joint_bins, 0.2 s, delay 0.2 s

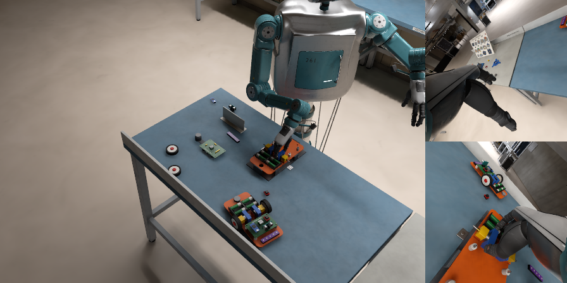R joints 10 7 -30 109 -28 -104 71, 402 -192 63, -1 -2 -100, 64 -77 1, 24, tips 15 20 124, 16 73 125, 6 45 63. L joints 47 45 -21 122 46 -105 38, 467 280 327, 0 0 -100, -100 0 0, 96, tips 15 12 123, 21 -106 124, 4 -106 125. Torso joints 430. Base. Camera 1694 -547 1389, -72 3 -69, 4 100 0

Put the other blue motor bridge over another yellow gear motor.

128 128 128 128 128 128 128 75 128 126 128 128 130 128 128 128 128 128 128 128 129 128 128 128 255 128 128 128 128 128 128 128 128 128 128 128 128 128
